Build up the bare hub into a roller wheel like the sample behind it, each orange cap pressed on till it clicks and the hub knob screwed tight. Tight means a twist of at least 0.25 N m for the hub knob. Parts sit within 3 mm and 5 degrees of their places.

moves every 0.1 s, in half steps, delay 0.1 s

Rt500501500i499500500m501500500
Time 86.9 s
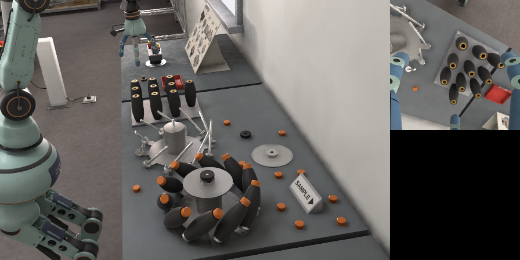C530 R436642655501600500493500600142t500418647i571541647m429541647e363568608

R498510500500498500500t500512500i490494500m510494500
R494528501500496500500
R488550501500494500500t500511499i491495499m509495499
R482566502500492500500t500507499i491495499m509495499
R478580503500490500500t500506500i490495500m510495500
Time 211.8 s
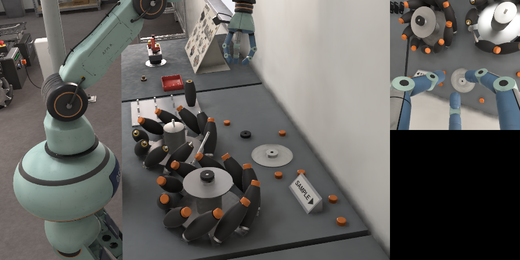C530 R528627584482592464521539590036t500474646i523513646m477513647e460569569

R494542499e500566502
R498548500e498566502
R502548502e498564502
R504538501e500558502
R504532499e500554502
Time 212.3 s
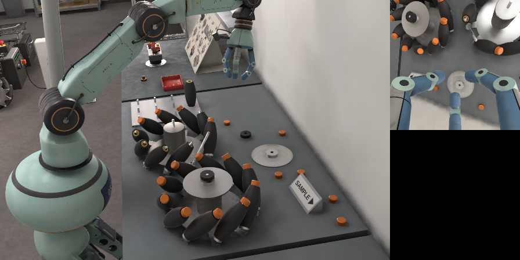C530 R527640584481592465520539590036t500474646i523513646m477513647e460585570

R502534500e500552502
R500536500e498550502
R500532500500500498500e498548502
R502536500e500550502
R500540500e500552502
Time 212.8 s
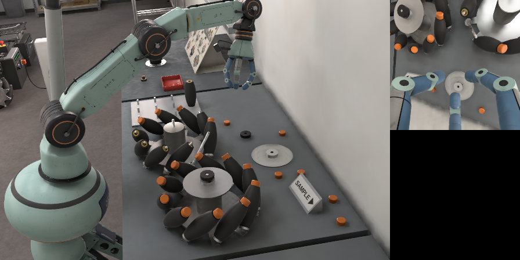C530 R527649584482592465521539590036t500474646i523513646m477513647e460600570

R502542500e500550502
R502542500e502548502
R500540500e500544502
R500532500e500544502
R500518500e502532502
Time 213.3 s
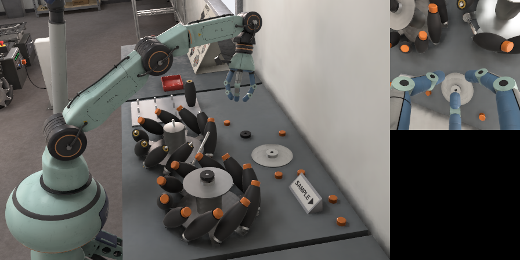C530 R528660584482592465521539590036t500474646i523513646m477513647e461613570

hold
hold
hold
hold
hold
B501499500
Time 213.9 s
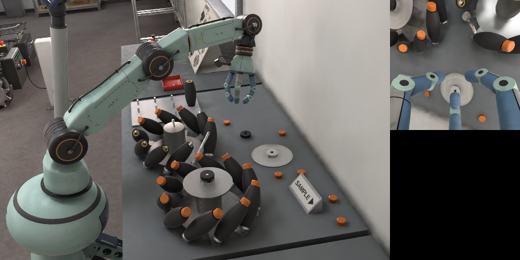C530 R528662584482592465521539590036t500474646i523513646m477513647e461617570

B509495500
B522488500
B531483500
B530483500
B520489500
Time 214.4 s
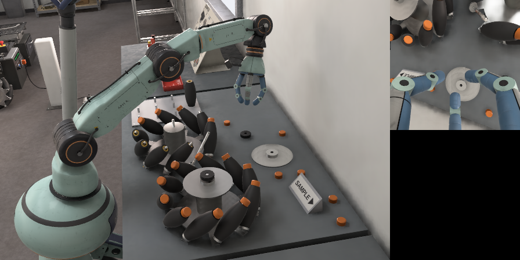C530 R538662579482592465521539590036t500474646i523513646m477513647e469617566

hold
R493498506
hold
hold
hold
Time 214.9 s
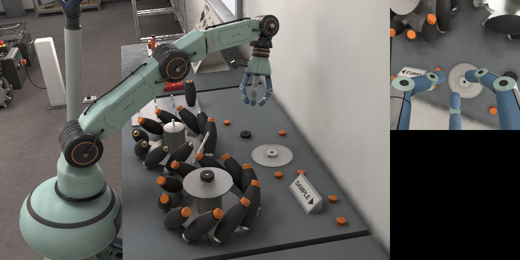C530 R541662578482592465521539590036t500474646i523513646m477513647e474617564

hold
hold
R510516490504496499500
R523534475508492498500
R534550460512486498500
R545562452516482497500
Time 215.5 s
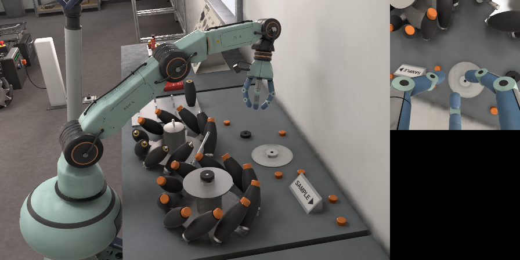C530 R544666575484593466518536591036t500474646i523513646m477513647e475617562

R548566449517480494500
R552566448519480494500
R554566446519478494500
R556564445519478494500
R558566447519478494500
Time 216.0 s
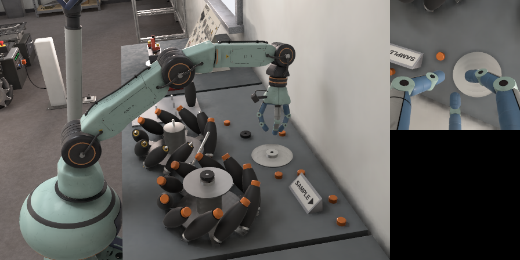C530 R557683562492597479501521598036t500474646i523513646m477513647e479618552

R559564449519478494500
R555566452519478494500
R554568454519478494500
R539556469515484495500
R519544484509490496500
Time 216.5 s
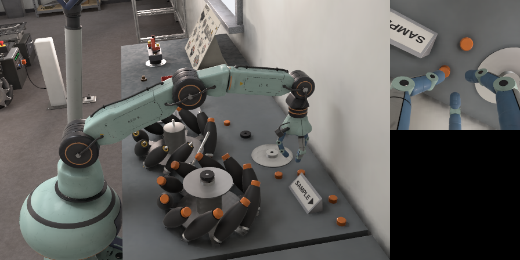C530 R573702549499600496481504598036t500474646i523513646m477513647e488633542

R507524494504494497500
hold
hold
hold
R506512499
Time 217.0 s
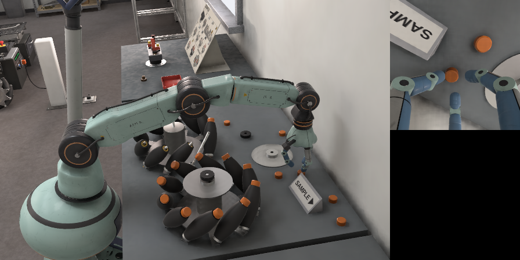C530 R576708547500600500476500597036t500474646i523513646m477513647e489637540

R509526496
R507534496
R504530499
R500516500
hold
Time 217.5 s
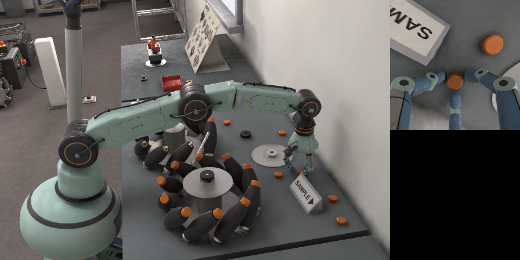C530 R577713546500600500476500597036t500474646i523513646m477513647e491642540

hold
R500500500
Rt500504501i496499501m505497500
hold
Rt500505500i496498500m505497500
Rt500506500i495497500m505497500
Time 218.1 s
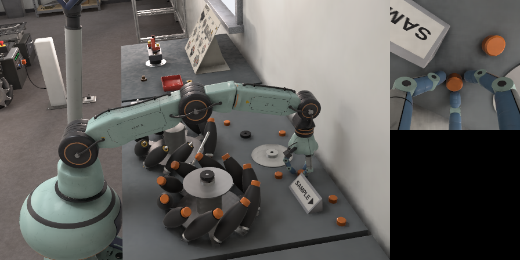C530 R577715546500600500476500597031t500477647i521512647m480512647e491641540

Rt500503499i497498499m503498499
Rt500510496i488493494m512493494
R500496500t500516492i481489488m519489488
R500480502i481489489m519489489
R495460507496498501500i482490490
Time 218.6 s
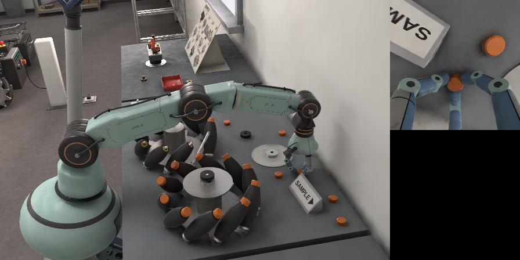C530 R577714546500600500476500597020t500482646i516509646m485509646e491641540

R481444525489492498500
R464438542485488497500m517490490
R449440558481488498500i483490491
R443448567479488498500
R440456572479486498500
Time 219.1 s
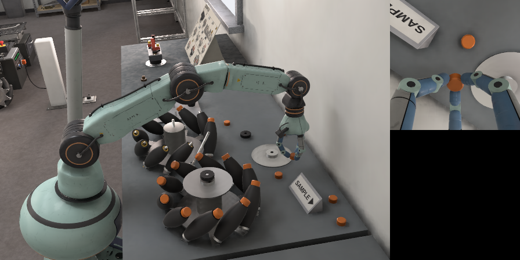C530 R570700554503599490469511594020t500482646i516509645m485509646e484625546

R436462575481486498500
R434466573481488498500
R430468574481486498500
R430474574481486498500
R432476574481488498500
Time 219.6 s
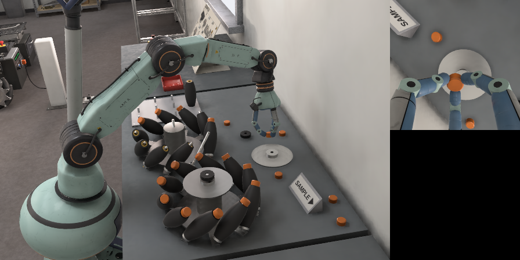C530 R552689574509596472458529586020t500482646i516509646m485509646e470608558

R430478574481488498500t500514493m516490491
R427482573481488498500
R427484573481488498500
R423488573481488498500
R423490573483488497500
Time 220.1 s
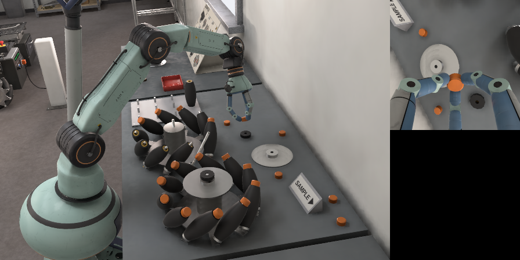C530 R532684594516589457450545574020t500482646i516509646m485509646e459602569

R423492571483488497500
R421496570482490500500
R422498568484490499500
R422502568483488497500
R420506566483488497500
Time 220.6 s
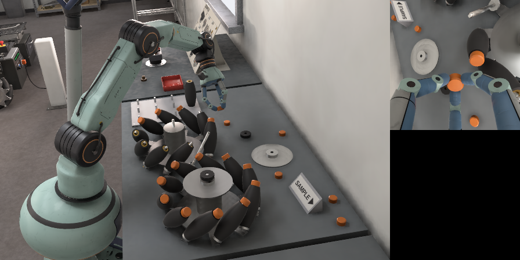C530 R511681613523580445443557560020t500482646i516509646m485509646e449602581

R425510559485490499500
R429514552485492499500
R449516531489494498500
R472518512494496499500
hold
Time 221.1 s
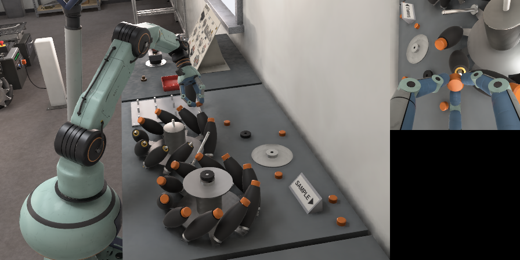C530 R492684627531571437440566546020t500482646i516509646m485509646e442606593

hold
R500500500m516489491
hold
R500502498
R502508491
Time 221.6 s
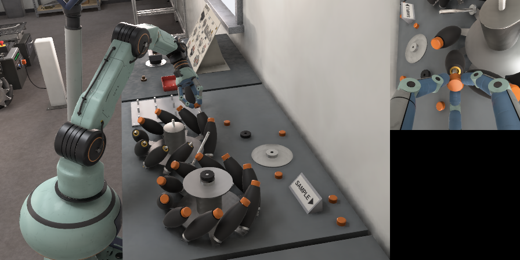C530 R491685628531571437440566545020t500482646i516509646m485509646e441607593

R505514485502498500500
R506516482
R509518484
R509518484
R507518484
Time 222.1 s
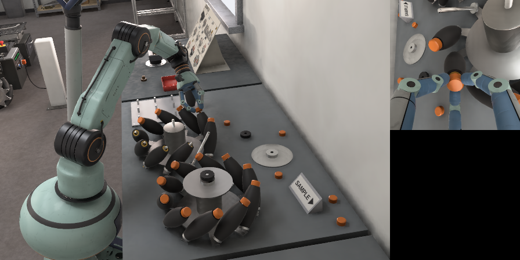C530 R492689624532571438440566545020t500482646i516509646m485509646e442606592

hold
hold
R498500500
R495494507
hold
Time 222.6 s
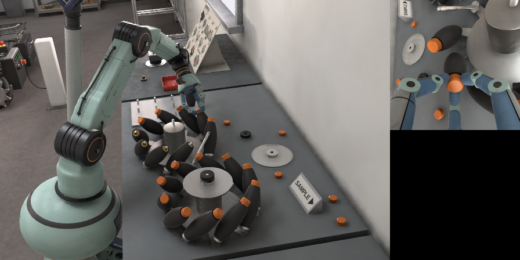C530 R493690623532571438440566545020t500482646i516509645m485508645e443606591

hold
R497496505t500511495i487492493m512493494
Rt500504498i496497498m504497498
R497496505t500499500i501501500m499500500
R497492507t500497500i503502500m497502500
R495484513500502498500t500497500i503502500m497502500
R495476515
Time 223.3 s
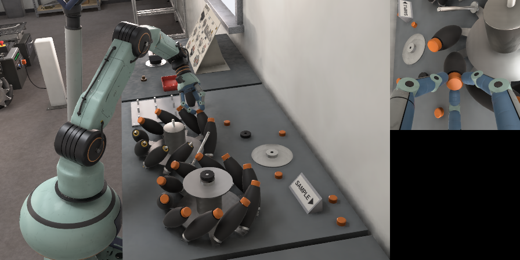C530 R492689624532571438440566545024t500479646i518510646m483509646e442606591

R510472498504504497500t500498500i502501500m497502500
R529468471507508494500t500498500i502501500
R550470445511512492500
R564476425512514489500
R567484420512514487500m499501500
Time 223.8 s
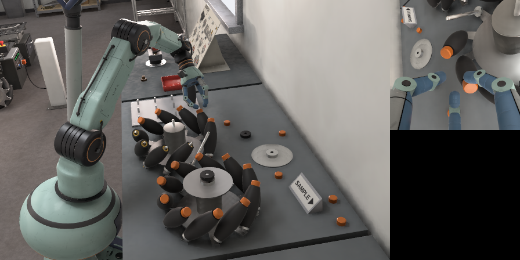C530 R498682619531573439446566552032t500476646i521512646m479511646e443601586

R571488418512514487500
R569490420512514487500
R569494418512516487500
R567498418514516487500
R571498418514514487500
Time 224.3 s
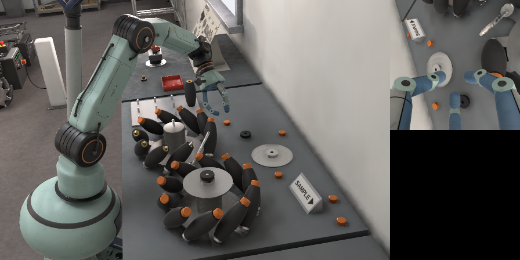C530 R517679597531576443462565566033t500476646i521512646m479512646e448595571

R571500418514514487500
R571502418514516487500
R567504420512516487500
R567506418514514487500
R571510418514514487500
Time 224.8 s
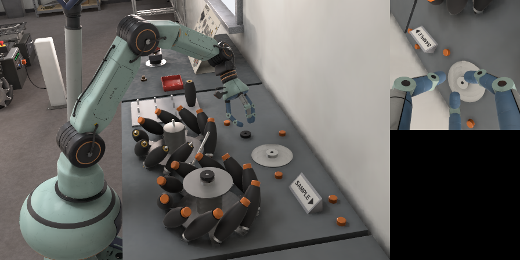C530 R537679574532579449480559578033t500476646i521512646m479512646e453593560

R570510416514516487500
R569512420514516487500
R571514420513516485500
R571518418513516485500
R567520420513516485500
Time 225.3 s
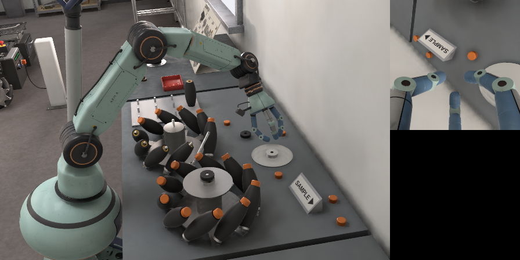C530 R556682551535582454499549587033t500476646i521512646m479512646e461596551

R567522422514516487500
R569524422514516487500
R569528422513516485500
R568530424513516485500
R566536427513516485500
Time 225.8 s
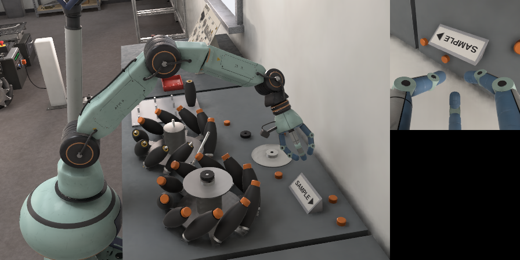C530 R575689529538583459519536591033t500476646i521512646m479512646e471605543

R560540434513516485500
R540540455510510490500
R522536477507506492500
R509520494
R502506500
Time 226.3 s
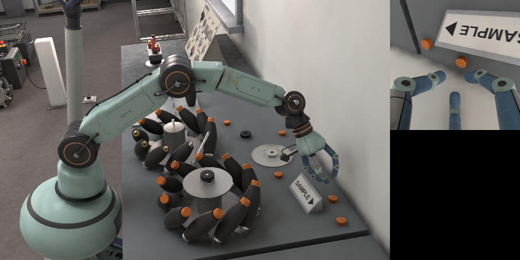C530 R588698515541583463532525591033t500476646i521512646m479512646e481617536

hold
hold
Rt500505500i496498500m503498500
hold
R507506492m503498500
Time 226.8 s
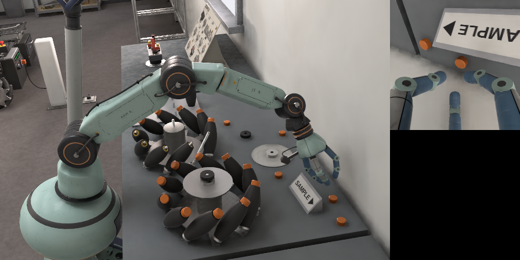C530 R589699514542583463533524591030t500478646i520512646m480512646e481618536

R515516485t500505500i496498500m504498500
R519524482i496498500
R517524484t500505500i496498500m504498500
R514526487t500505500i496497500m504498500
R510528490t500505500i496497500
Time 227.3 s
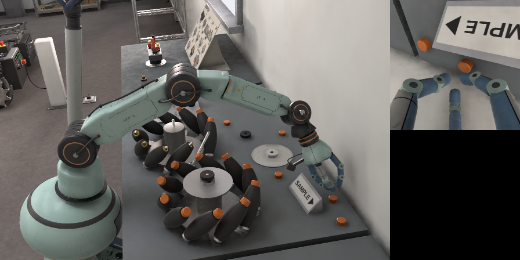C530 R593704511542583463533524591017t500485646i514509646m484509646e484623534

R507530492t500504500i496497500m504498500
R504528497i496498500m504498500
R502516500m504498500
Rt500501499i498499499m501499499
Rt500505498i495497497m505497497
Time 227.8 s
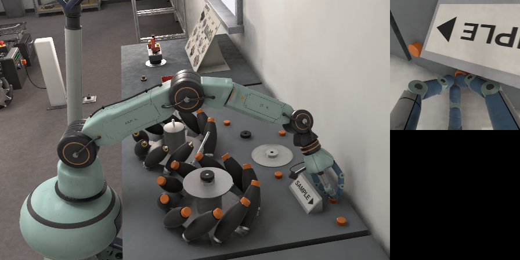C530 R594710509542583463533524591005t500489646i508505646m490506646e486628533

Rt500509496i491495494m509495494
R498500500t500510496i489494494m511494494
R496502511t500497501i502501502m499501502
R497502523t500499500i500499500m499500501
R497502533t500497501i503501501m499501502
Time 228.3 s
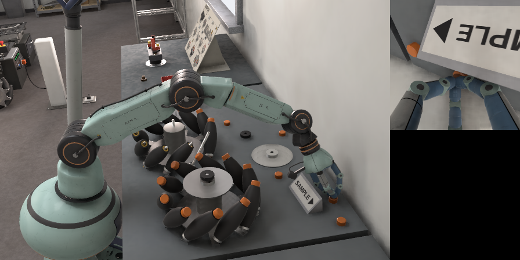C530 R594711511542583463533523591001t500492646i507504645m492505645e486628534

R493502536i502501501
R493504536
R493504536
R491502537
R491500535
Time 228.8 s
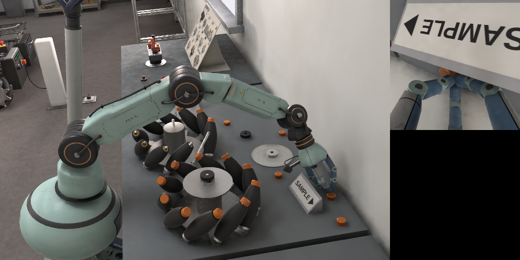C530 R592712521542583463533524591003t500490646i508505646m492505646e486627538

R491502535
R489504535
R487504535
R487504535
R485502534
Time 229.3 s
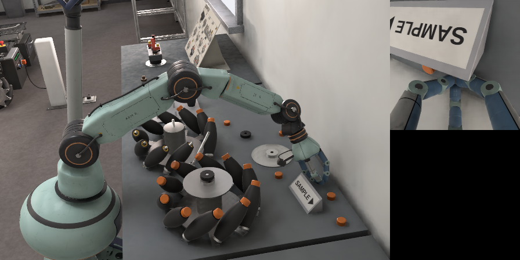C530 R589712530542583463533524591004t500490646i509505646m492505646e484625543

R484500532
R482502530
R480504531
R478502529
R475502526
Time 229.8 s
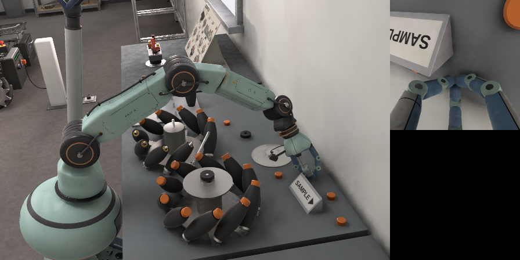C530 R584713539543583463533523591004t500490646i509505646m492505646e482622547

R472504520
R473504516
R483502508
hold
hold
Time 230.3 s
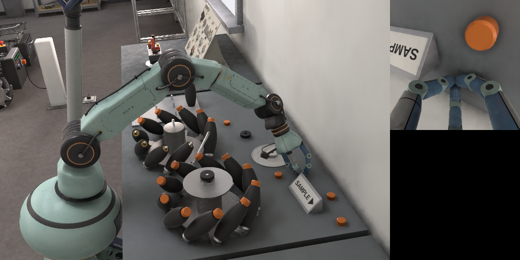C530 R578714543543583463533523591004t500490646i509505646m492505646e479617549

R500486500
R500474500500498502500
R500480500
R500494500500500500500
hold
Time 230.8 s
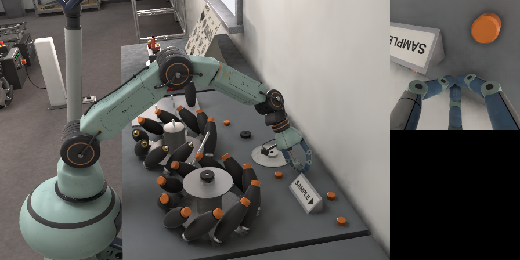C530 R578710543542583464532523592004t500490646i509505646m492505646e478615549

hold
R507486492t500499500m499500500
R515470483
R528466457
R541468432
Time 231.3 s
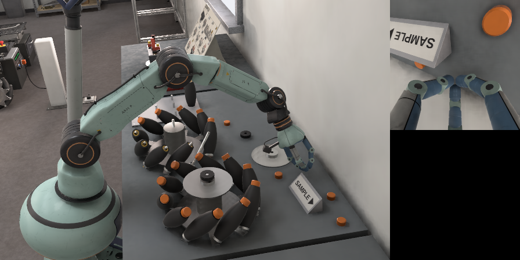C530 R580706541542583464532523592004t500490646i509505646m491505646e478615548

R544476417
R541484412
R533492415
R528502420500500498500
R517512445
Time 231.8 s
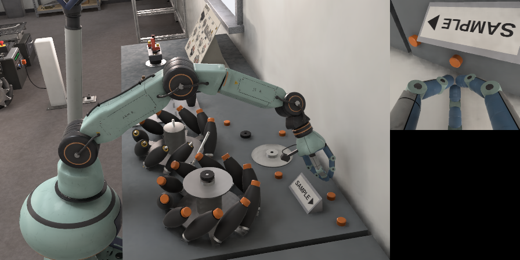C530 R591701518542583464532523592005t500489646i509505646m491505646e482620538

R508518472
R502512491
hold
hold
R500500500
R500502500
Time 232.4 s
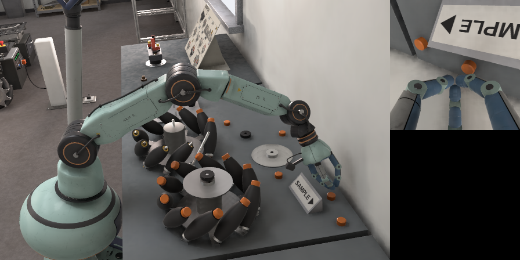C530 R592704513543583464533523592005t500489646i509505646m491505646e484623535

R504504497503492504500
R507508496505484505500
R509512494505480505500
R507514494505482505500
R505516497503486505500
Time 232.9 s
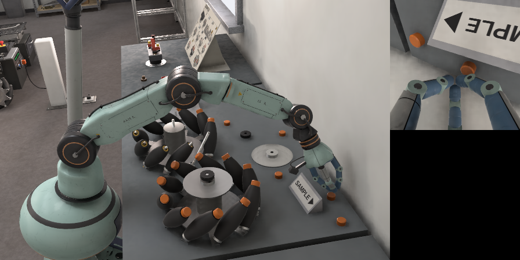C530 R594706512543585470523522595005t500489646i509505646m491505646e485624532

R502518500503492504500
R500520500
R500518500
R500512500
hold
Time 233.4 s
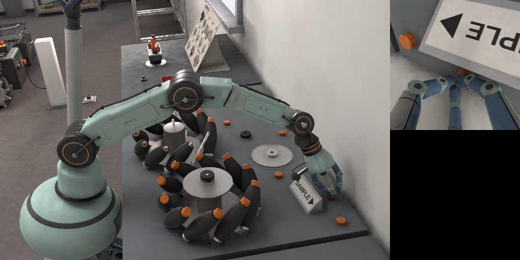C530 R594711512543587475516521597004t500489646i507504646m491505646e486627531

Ri503502501
Ri504502502
hold
R500502508498498500500i505502503
R499502516i505503503
R496502521
R497502523i505504503
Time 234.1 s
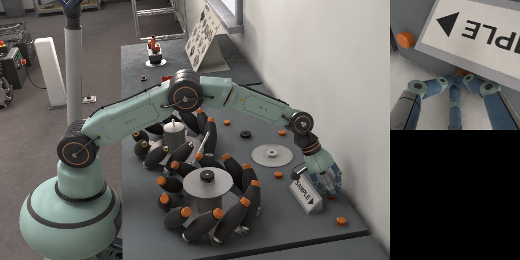C530 R594711513543587474515521597003t500489646i507503645m491505646e486627532

R497502525i506505503
R495502526
R495504526i506505503
R495504526i506505503
R495504526i506506504
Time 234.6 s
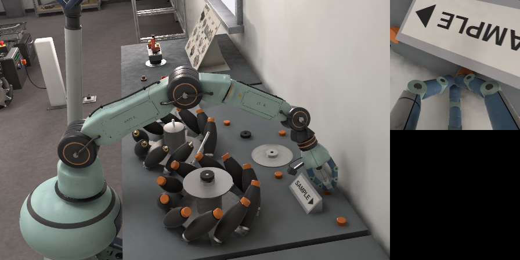C530 R593711520543586474515521597004t500489646i508504646m491505646e485626535

R495504526i507506504
R494504522
R494504520i507506504
R497504513i508507504
hold
